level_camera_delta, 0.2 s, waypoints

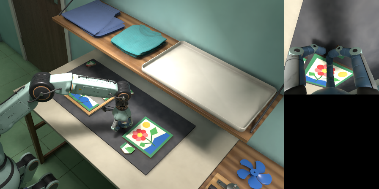R -24 1144 955, -1 100 1, 60 0 80, 9, tips 0 -24 131, 6 -3 126, -6 -2 127. Base. Camera 1178, 5 69 72, 100 -7 0

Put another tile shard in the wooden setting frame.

R508500512500505500517t500496501i517511505m483511505 B500500500
